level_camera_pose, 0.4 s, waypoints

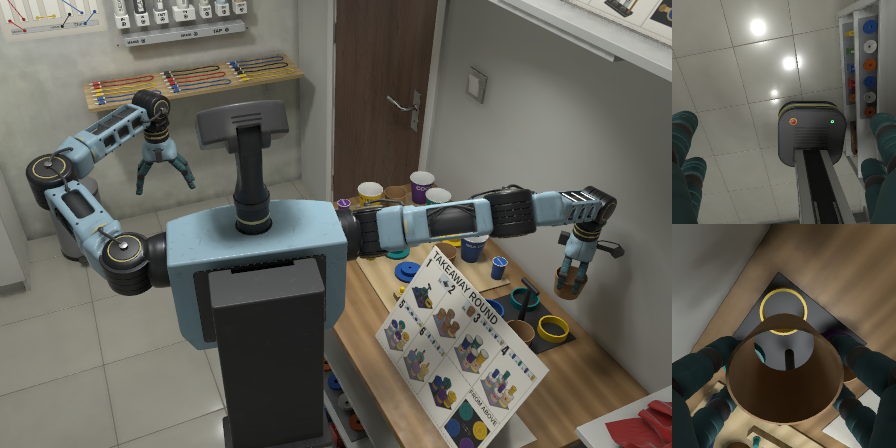R 598 1002 1104, 0 100 0, -47 0 -88, 60, tips 19 -38 131, 19 39 131, -19 38 131, -19 -37 131. L -428 877 1308, 0 100 0, 97 0 23, 112, tips 19 66 131, 19 -66 131, -19 -66 131, -19 66 131. Base. Camera 1207, 1 61 79, 100 -2 0
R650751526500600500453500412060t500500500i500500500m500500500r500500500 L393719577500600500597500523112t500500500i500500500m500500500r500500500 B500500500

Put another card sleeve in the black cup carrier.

R649775526500600500453500411046t500501500i500497500m500497500r500503500
